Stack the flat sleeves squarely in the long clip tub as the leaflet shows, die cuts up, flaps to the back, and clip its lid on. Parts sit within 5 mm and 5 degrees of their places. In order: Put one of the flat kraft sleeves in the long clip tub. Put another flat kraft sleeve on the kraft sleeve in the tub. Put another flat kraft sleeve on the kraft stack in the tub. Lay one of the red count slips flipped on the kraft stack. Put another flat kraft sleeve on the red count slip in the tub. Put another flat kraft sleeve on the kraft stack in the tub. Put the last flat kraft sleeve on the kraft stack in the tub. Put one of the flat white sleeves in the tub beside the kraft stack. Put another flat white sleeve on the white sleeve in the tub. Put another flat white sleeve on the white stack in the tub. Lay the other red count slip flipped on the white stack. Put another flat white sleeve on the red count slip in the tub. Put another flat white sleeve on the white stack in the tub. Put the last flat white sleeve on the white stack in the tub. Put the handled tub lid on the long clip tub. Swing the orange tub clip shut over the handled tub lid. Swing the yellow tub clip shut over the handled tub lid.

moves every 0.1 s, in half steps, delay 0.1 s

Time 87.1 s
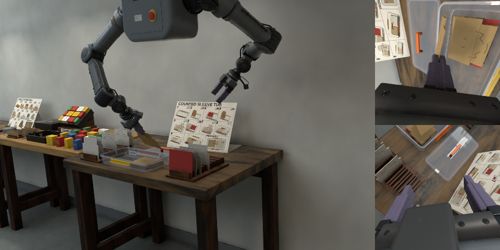C511 R530564765434574512482468593094e584496685 L433604752540577550446564445000e377501765

L492526495e497514463
L497510497
L500502500500500500500
hold
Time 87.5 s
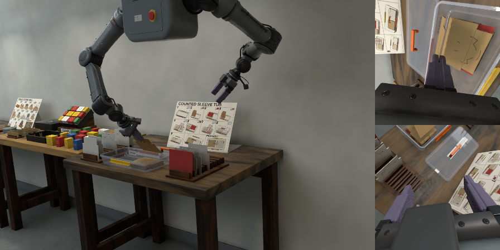C511 R530564765434574513482468593094e584496685 L432610750542574553453567442000e376505756

hold
L500518500
L500548500498498501500
L500552500
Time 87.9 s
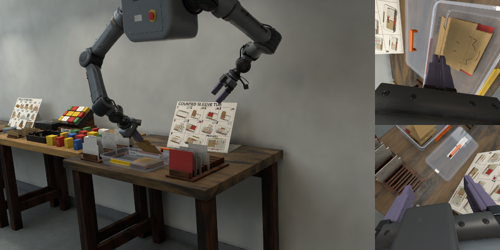C511 R530564765434574513482468593094e584496685 L432613750542574553454567442000e377505755

L500534500500500500526
L497516499
L500506500
hold
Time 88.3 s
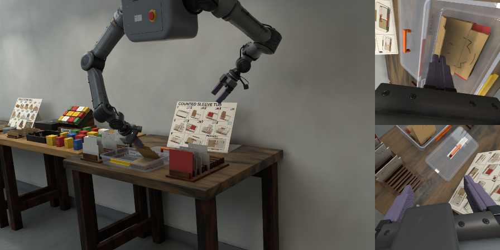C511 R530564765434574513482468593094e584496685 L432619750542574553454567442001e380509752

hold
hold
hold
hold
L487526483
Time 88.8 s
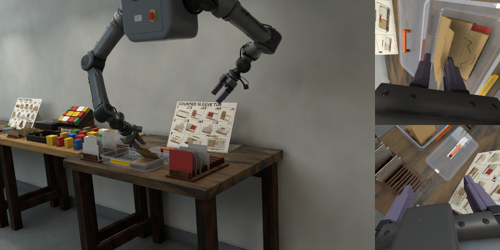C511 R530564765434574513482468593094e584496685 L432619751541574553454567442026e380510752

L476552470498500501500
L477556468493500505500
L485548482487500511500e515512499
L492544495479500518500e509500531
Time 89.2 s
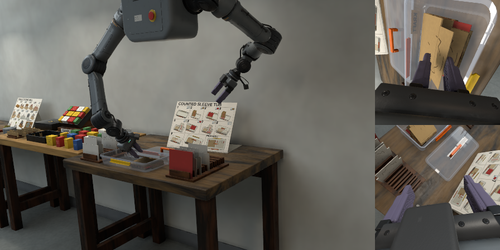C511 R530564765434574512482468593094e584496685 L428629745540577550452564440026e382513745

L497540497470500524500
L499528498467500525500
L500512500468500524500
L496486495480500516500
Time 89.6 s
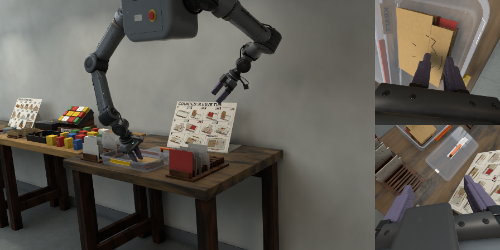C511 R530564765434574513483468593094e584496685 L427637744525591532443541428026e383512754

L491462493492502507496
L480458497496512508500
L474462516498528511500
L457464535501552519506e491450567
